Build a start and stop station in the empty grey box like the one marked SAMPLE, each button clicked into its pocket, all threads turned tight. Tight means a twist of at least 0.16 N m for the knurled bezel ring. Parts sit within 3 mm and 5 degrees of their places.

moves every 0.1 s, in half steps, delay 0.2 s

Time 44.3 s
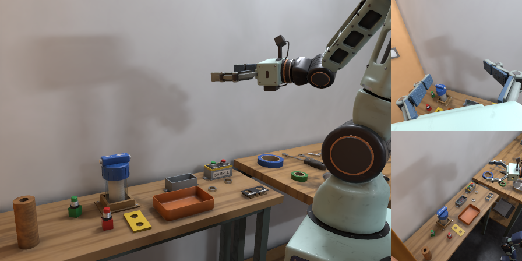C514 R521517489417507555554487583138e596457384

hold
R500494500e500494500
R500482500e500482500
R500466500e501468499
R500454500e506462494
R500450500e508462491
R500454500e506462494
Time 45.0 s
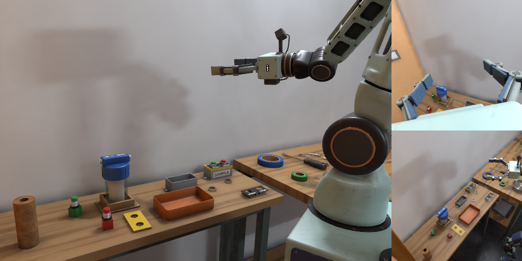C514 R521508489417507555554487583138e596451383

R500460500e500460500
R500468500e493458507
R500482500e487462513
hold
hold
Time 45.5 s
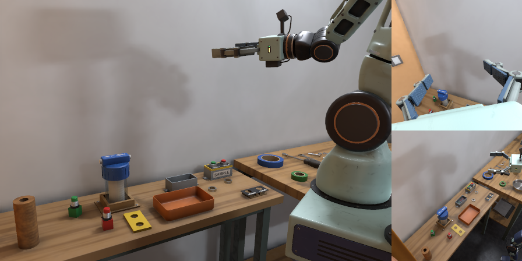C514 R521500489417507555554487583138e596440384

hold
hold
R499500501500500500460
R494502511499500499460
R486506523499500499460
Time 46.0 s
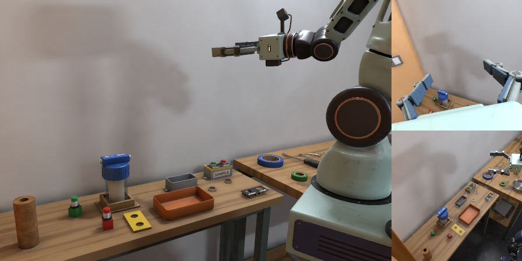C514 R521500489417507555554487583137e595440384

R468522533497500494460
R449536537496498490460
R442540524493498490460
R442542507493500490460
R433546490494500489469
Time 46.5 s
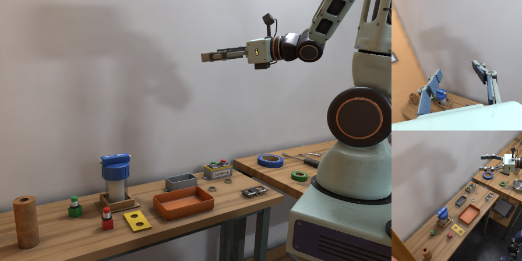C514 R509508497417516553552488585067e581438395

R424556478491498486500
R415564467489498483500
R421564458489498483500
R428564448490498482500
R433566442490498482500
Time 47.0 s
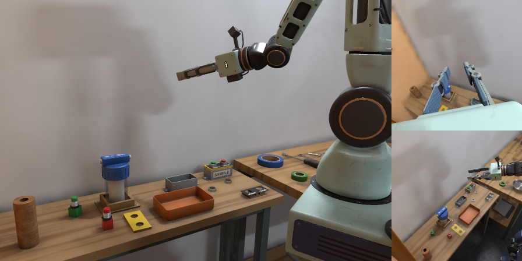C514 R488524489419532549548488587043e571438400

R442568437487496482500
R447570431486496480500
R452574432487496479500
R453578434487494479500
R453580442486494480500
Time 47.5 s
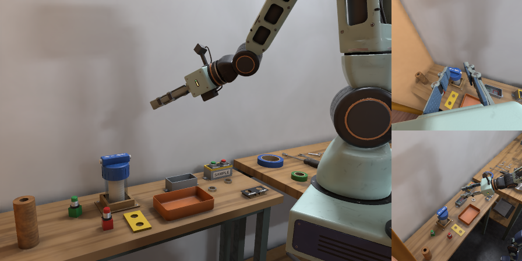C514 R473544471425552542544490589043e562439400

R449584447484496479500
R443586455484496479500
R439588462487494479500
R442586468486494480500
R442588468486496480500
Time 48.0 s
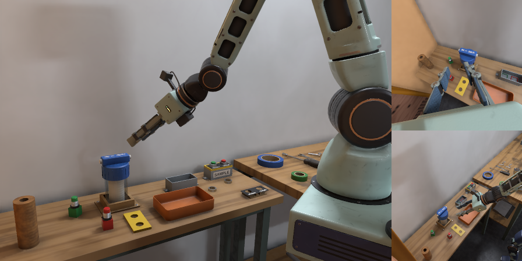C514 R459565460435569532539494592043e541445402

R446590472489496483500
R450594473489494486500
R460592480490496487500
R470582487493498490500
R483560492496498496500
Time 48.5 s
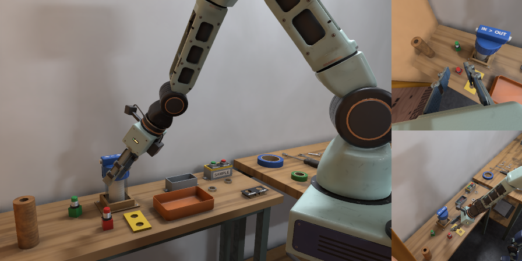C514 R445590452446581521534499594043e521459410

R494536497
R500516500
hold
hold
hold
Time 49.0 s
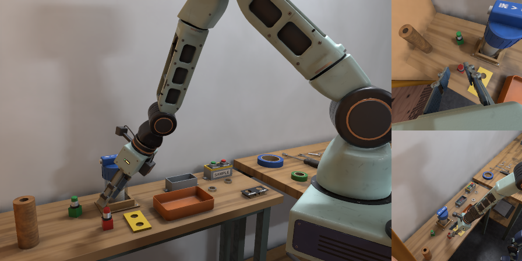C514 R442600451447583519534500594043e514465412

hold
R496506510
R492512517499500499500
R489522517
R492530514
R496536507
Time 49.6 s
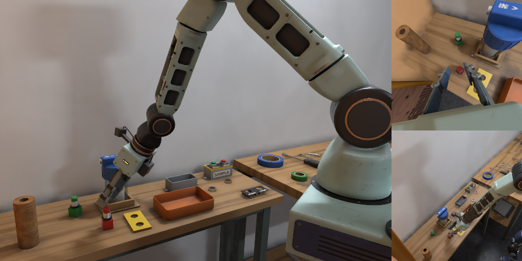C514 R441603454448583518534500594043e513468415

R499536501
R500530500
R500524500
hold
R500504500
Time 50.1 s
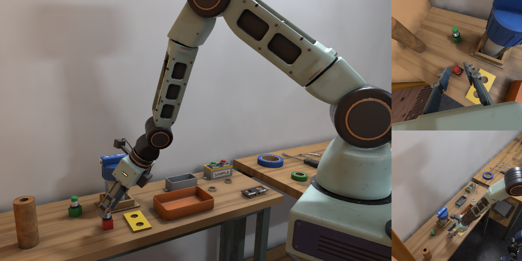C514 R440612455448583518533500594043e507475415

hold
R500500500500500500469
hold
hold
hold
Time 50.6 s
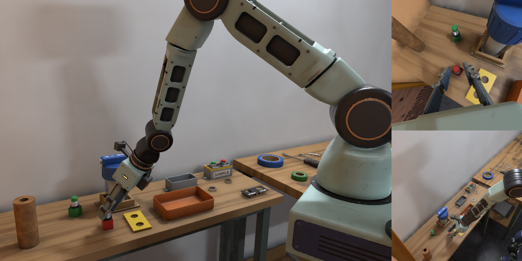C514 R440612455447583518533500594030e506475415

hold
hold
hold
R500500500500500500490
hold
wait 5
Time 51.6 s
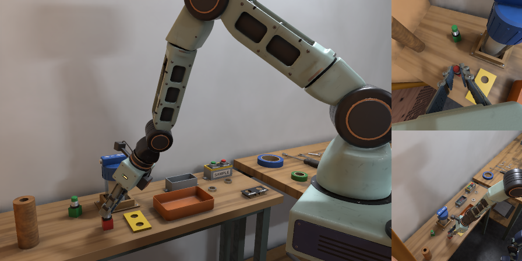C514 R440612455448583518533500594020e506475415

hold
R500488500
R504472501499504499500
R518454510496514496500
R537446522493524493500
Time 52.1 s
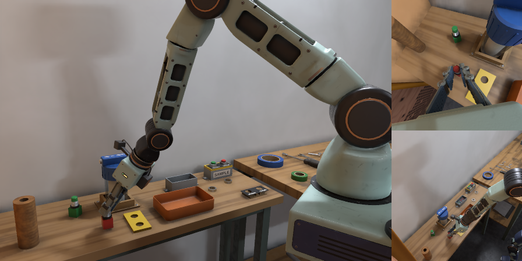C514 R440609455448583519535501594020e508473415

R551450531491530492500
R561464538493534490500
R561474543494536492500
R558480543496536493500
R558484546496536493500
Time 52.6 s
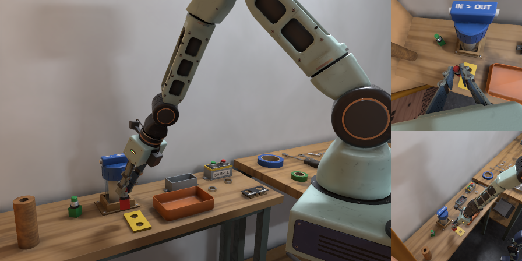C514 R456597465462588527563503578020e520462418

R554488545496536493500
R551490548497536494500
R550490549500536494500
R547492552501536496500
R546492553503538497500
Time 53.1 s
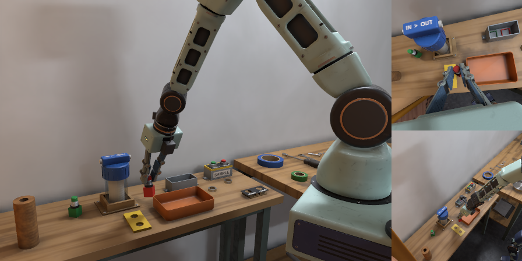C514 R471594478477591535585501552020e525459418

R543496556504538496500e480510486
R541496558506538497500e476516487
R539496561507536499500e474518492
R537498562507536499500e473522499
R534500565507536499500e469528503
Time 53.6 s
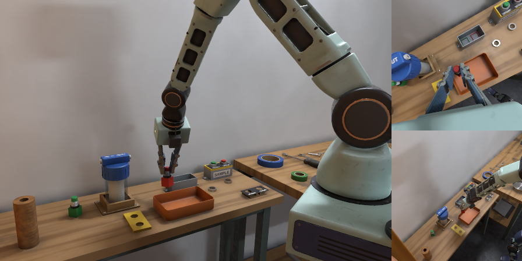C514 R482592494493589544598498519020e520461417

R533502569508536500500
R532504573511534500500
R530506578513534501500
R526510579513532501500
R523512573511528503500
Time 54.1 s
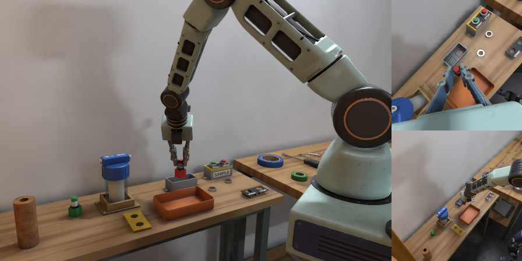C514 R491593514509585551599498485020e512471420

R517516554509516503500
R510516530
R504508513
hold
hold
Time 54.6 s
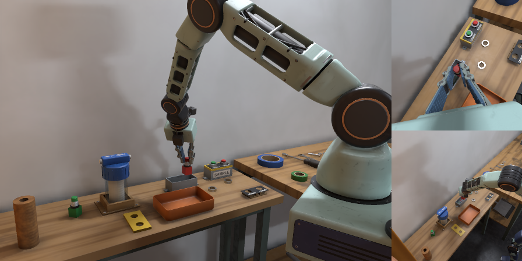C514 R494597524514583554597500475020e508479426

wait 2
R500508506
R501518513
R503528523
R503532525499500501500
R502534516
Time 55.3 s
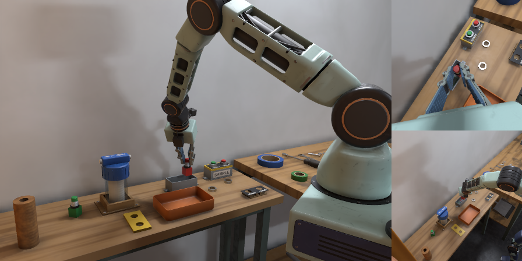C514 R495600527514583554597500475020e508482429

R500534506
R500530500
R500524500
R500520500
R500516500
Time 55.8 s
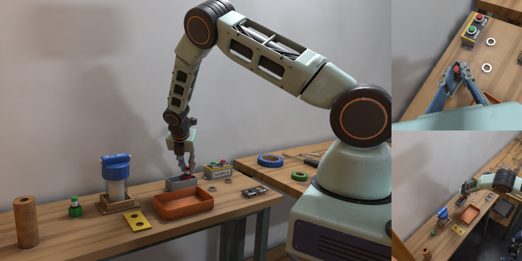C514 R495608529513583554597500475020e506488432

hold
hold
R499506499499500499522
hold
hold
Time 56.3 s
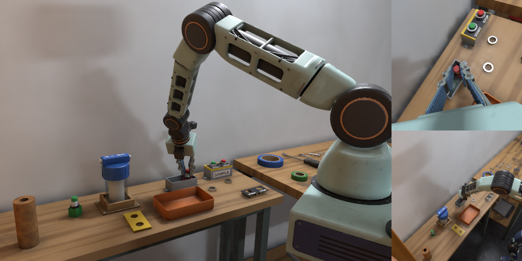C514 R495610529514583554597500476021e505490432

R503500500
hold
hold
R500492500
R500480500
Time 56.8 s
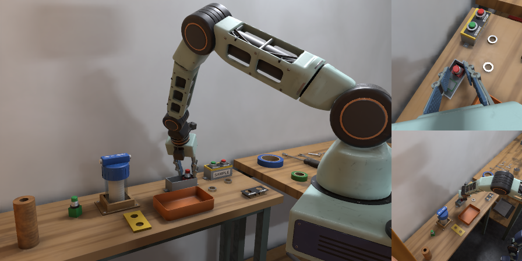C514 R495611529514583553597500476042e505490433

R500458500500498500500
R497434500497494500500
R489414497496488499503
R480404494493482499503e552428493
R466404489493476499500
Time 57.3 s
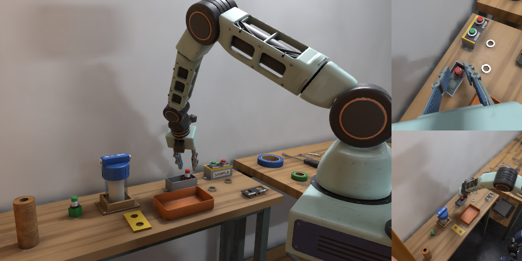C514 R494600529512584553598499479042e512479432

R452406486493474499500
R439416482493474501500
R429424478493472501500
R421438472494472500500
R412446467494470500500
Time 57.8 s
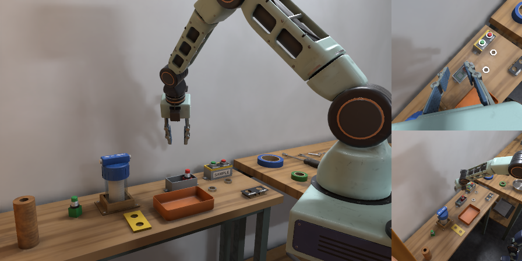C514 R480573524499587548600499505045e525464430

R411458460496470501500
R408466454496470501500
R408478448497468503500
R408486445499468501500e487506490
R411496440500468503500e483508489
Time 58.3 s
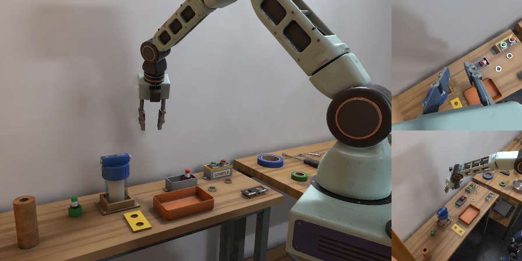C514 R458562514487589543595499530045e526463429

R415504435501468504500e484506490
R420514433501468504500
R426522430501470504500
R427534425501470504500
R433542428503470506500
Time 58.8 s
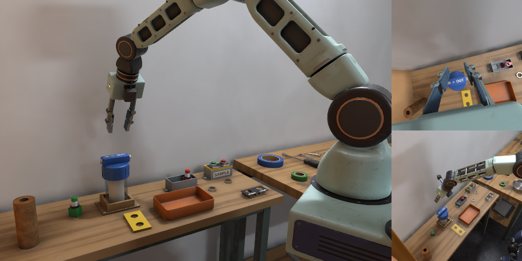C514 R434563497472588538582501557045e521466426

R440554430504470507500
R447566434506472506500
R454574441506474506500
R464586448504476504500
R474588463504480504500
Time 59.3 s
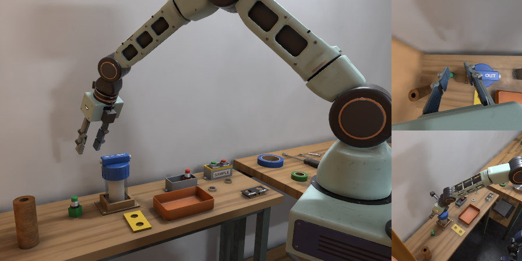C514 R417577478459586532563501577045e513472424

R483590475504484504500
R491572486501490504500
R499548496500494503500
R501526499
R500510500
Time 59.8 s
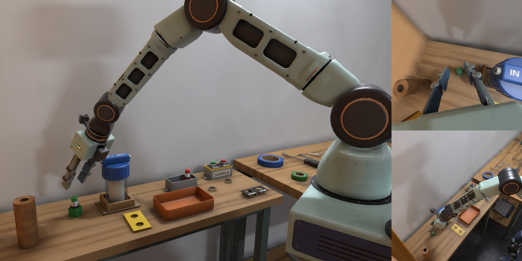C514 R412599470452583528551500586045e505483425

hold
hold
hold
hold
R500512503
R497526506501502499500
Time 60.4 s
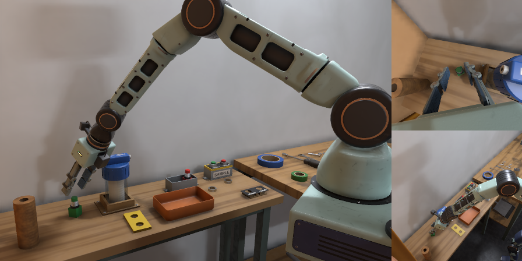C514 R412601470452583528550501586045e505483425

R497534506
R496536504
R499532504
R500528500
R500514500
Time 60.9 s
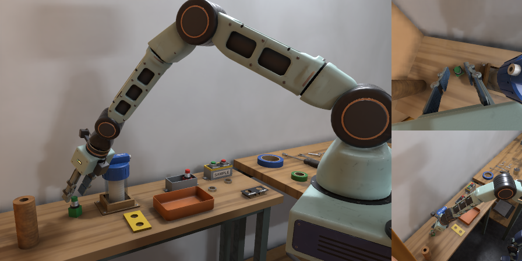C514 R411609471453583528551500586045e501490425

hold
hold
R500500500500500500467
hold
hold
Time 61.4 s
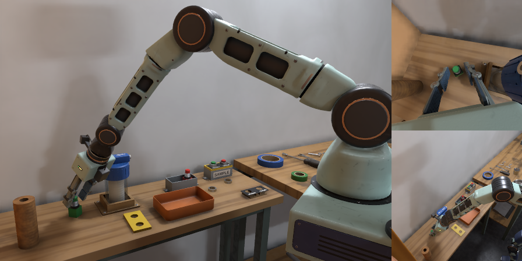C514 R411612471452583529551500586045e501491425

hold
hold
hold
hold
hold
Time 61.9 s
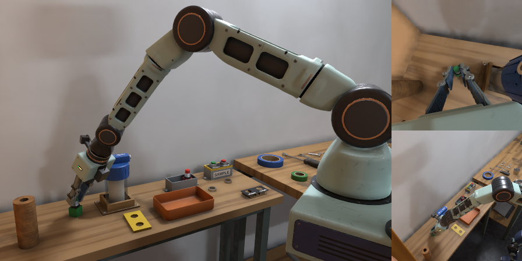C514 R411612471452583529551500586020e501491425

R499486499
R503472497
R524460493500506500500
R548454486499512499500
R571456474497514497500
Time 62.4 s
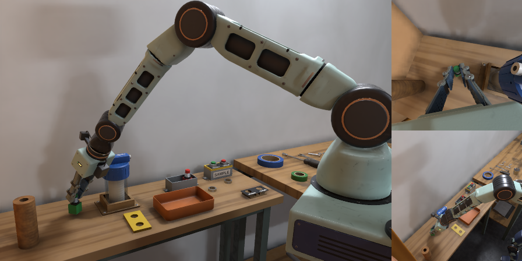C514 R415605470453583530554500584020e502486423

R590466471499518496500
R602474474499522496500
R602480477499522496500
R607484485499524496500
R606486495499524496500
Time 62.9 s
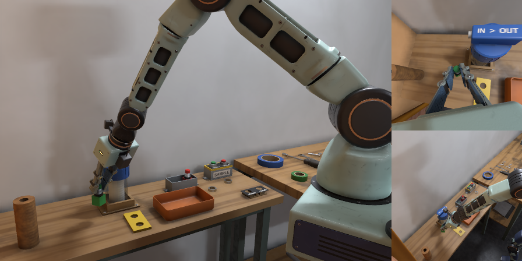C514 R440597463460584536568501574020e509469406

R608488508497524497500
R606490523499524499500
R598494543500524497500
R587496560500524497500e514490520
R571498579501524499500e509498537
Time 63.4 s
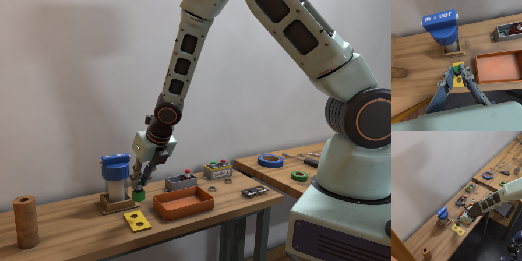C514 R466594467469585542581500559020e515461398

R560500590503524500500e505504547
R547502597503524500500
R535502602503522500500
R526504605503520500500
R522508603504520501500
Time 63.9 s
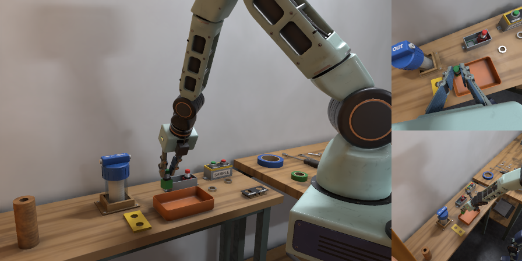C514 R482594495480585550593499538020e517463412

R518510599503516503500
R510512586503512503500
R507514561
R503514531503502500500
R501506513
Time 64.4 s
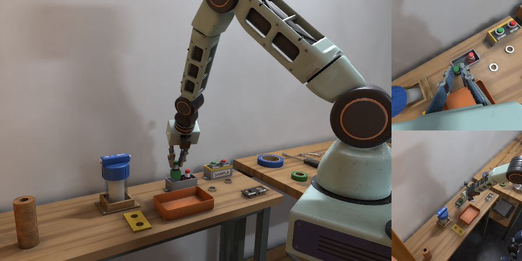C514 R486598516485584553596500527020e516470428

R500502503
hold
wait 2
R497506506
R496512513
R494522520499500501500
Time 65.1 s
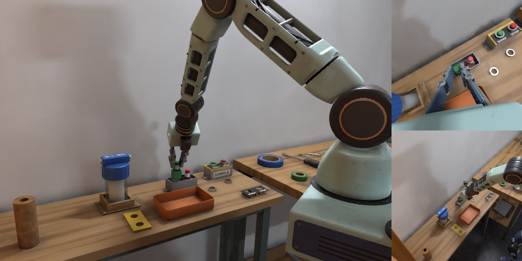C514 R486599518486583554596500527020e515472429

R493528521
R497530514
R499530504
R500526500
R500522500
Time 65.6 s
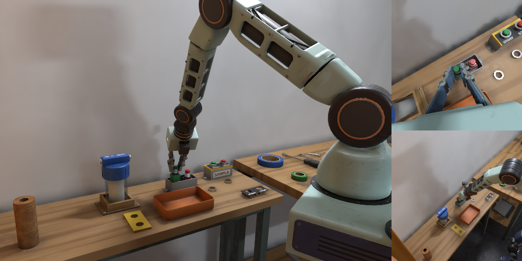C514 R484606522485583553596500527020e513479434

R500518500
R501516499
hold
hold
R499504499
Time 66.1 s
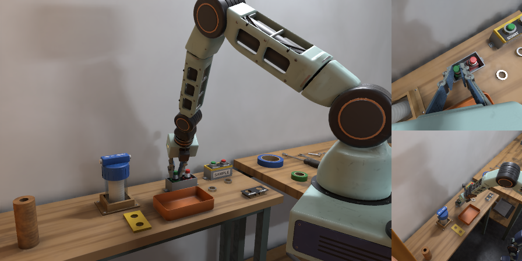C514 R485610522485583554596500526020e511482434

hold
R499504499500500500522
hold
hold
hold
hold
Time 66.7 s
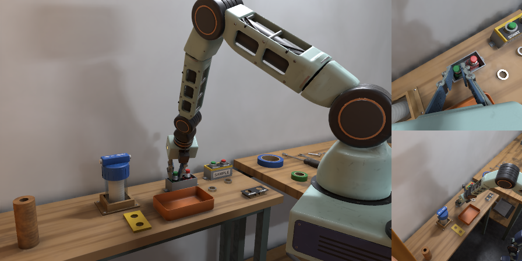C514 R484611522485583554596500526041e511482434

hold
R500498500
R500488500
R500474500
R500462497
R496458490499498499528
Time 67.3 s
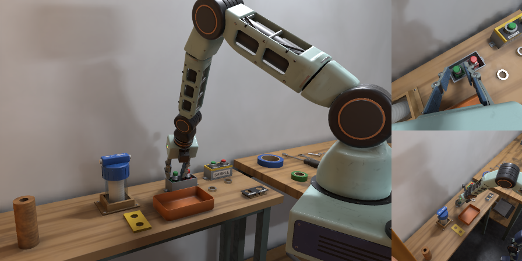C514 R484608522485583554596500526042e512480434

R484464468496496499500
R476474442494496497500
R466482421493494496500
R461490408493490496500
R458496403490490496500
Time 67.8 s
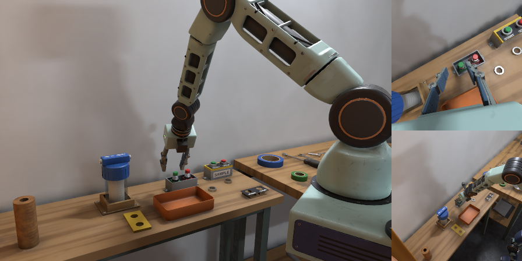C514 R480600513485585551596500529068e515471426

R458500403490490496500
R457506401490488496500
R457512401490488496500e491492463
R458516403490490496500e488498463
R461522405489490497500e486504469
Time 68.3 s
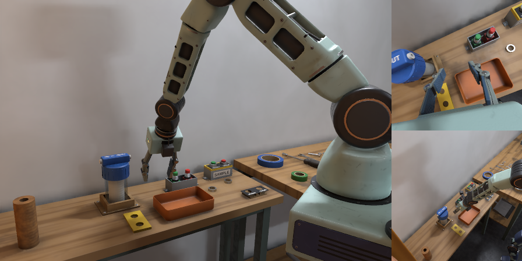C514 R468600484483590541592499540070e513467414

R467532417491490497500e481512476
R470540431493492499500e479520482
R480538458
R491528480497498500500
R497514494
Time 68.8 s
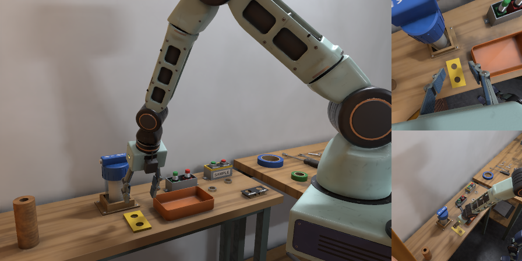C514 R459609463482593534589500546070e507471406

hold
hold
hold
hold
R499514501
R499528504
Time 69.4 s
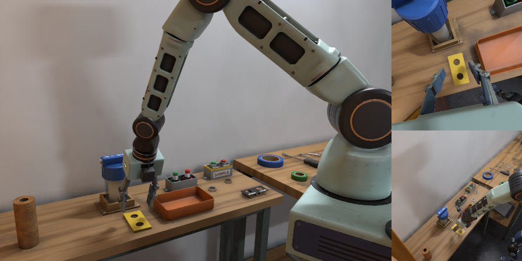C514 R459611463482593533588500547070e507472407

R499536504
R497538503
R499534501
R499526501
R501514501
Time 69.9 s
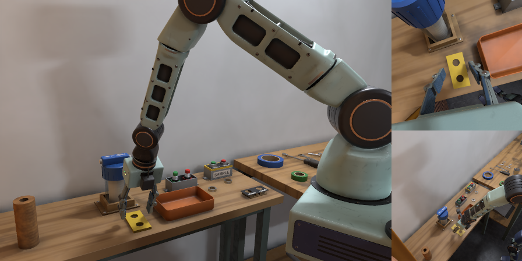C514 R458619464482593533588500547070e502479408

hold
R501500499
R500500500500500500473
R500500500
hold
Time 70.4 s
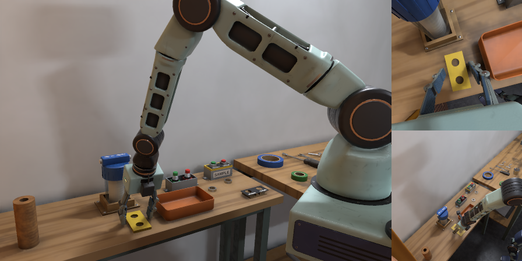C514 R458621464482593533588500547070e501480409

hold
hold
hold
hold
hold
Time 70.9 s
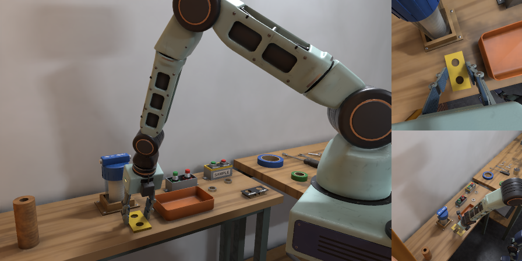C514 R458621464482593533588500547052e501480409

R500490500
R501474501500504500500
R507448504496516499500
R516430513493528499500
R531424528490540499500
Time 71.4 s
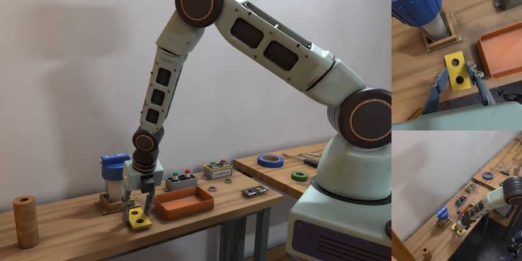C514 R459613464485593533592501540052e504476408

R550426544490548499500e540456511
R561438555491552497500
R564452563493554496500
R563464573494558497500
R560472579497558497500
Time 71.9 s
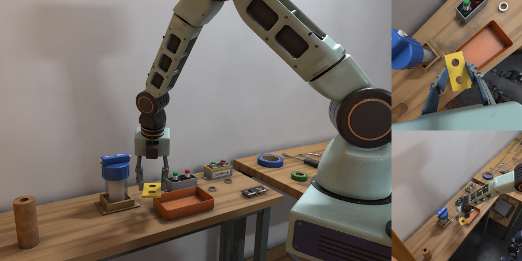C514 R474596478501596528600501493052e514466412

R554480585500558494500
R547486592503558494500
R537496596504558496500e472554543
R529502599506556494500e468568547
R519510600508552494500e469580557
